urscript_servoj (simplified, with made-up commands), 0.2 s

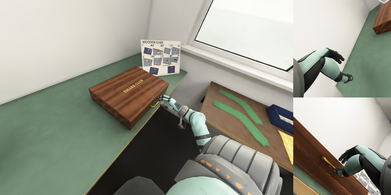R joints -17 17 41 125 121 -49 -52, 383 -417 89, 79 21 -57, 55 15 82, 25, tips 12 21 105, 18 58 105, 4 59 105. L joints 40 63 16 131 106 -112 61, 482 283 261, 25 -9 -96, -91 33 -26, 49, tips 12 -8 105, 18 -70 105, 3 -70 105. Torso joints 152. Base. Head -41 35. Camera 188 -57 505, 46 -54 -71, -63 -76 16
right: servoj([-0.2915, 0.3014, 0.7175, 2.1753, 2.1059, -0.8605, -0.9152])
right: rq_move(176)
right: set_thumb([0.012, 0.021, 0.105])
right: set_index([0.018, 0.058, 0.105])
right: set_middle([0.004, 0.059, 0.105])
left: servoj([0.7015, 1.1000, 0.2847, 2.2804, 1.8448, -1.9472, 1.0695])
left: rq_move(101)
left: set_thumb([0.012, -0.008, 0.105])
left: set_index([0.018, -0.070, 0.105])
left: set_middle([0.003, -0.070, 0.105])
set_torso([0.152])
set_base([0.000, 0.000, 0.0000])
set_head([-0.7095, 0.6070])

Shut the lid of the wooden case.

right: servoj([-0.3423, 0.3667, 0.7737, 2.2528, 2.1098, -0.8231, -0.8101])
right: rq_move(178)
right: set_thumb([0.012, 0.021, 0.104])
right: set_middle([0.004, 0.058, 0.105])
left: servoj([0.7022, 1.0990, 0.2831, 2.2790, 1.8434, -1.9471, 1.0685])
left: rq_move(102)
left: set_thumb([0.013, -0.008, 0.105])
set_base([0.000, 0.000, -0.0004])
